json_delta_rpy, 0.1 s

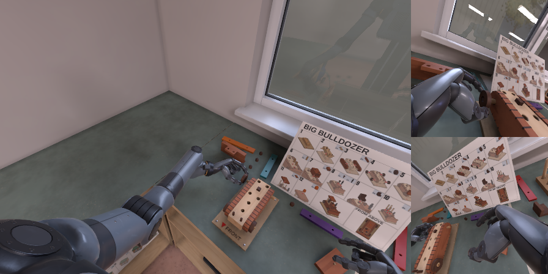R 442 -237 142, 18 85 -49, 84 -40 -37, 34, tips 17 12 123, 27 81 125, 6 44 75, -13 40 67. L 641 93 53, -9 -89 -46, -97 17 -15, 22, tips 16 -20 123, 26 -72 125, 6 -45 63, -14 -43 57. Base. Head 24 42. Camera 127 34 728, 68 30 -67, 41 -91 0

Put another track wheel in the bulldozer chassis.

{"right": {"grip": 0.36}, "left": {"position": {"x": -0.9, "y": -0.8, "z": -1.1}, "rotation": {"roll": 0.2, "pitch": 0.1, "yaw": -0.7}, "grip": 0.07}}
